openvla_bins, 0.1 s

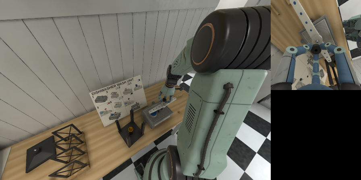R 220 72 685, 0 69 72, -49 63 -60, 23, tips 0 -19 146, 17 10 146, -17 10 146. Base. Camera 724, 0 -70 -71

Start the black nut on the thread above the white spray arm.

128 132 130 128 127 127 15 128 128 128 128 128 128 128 128 128 128 128 128
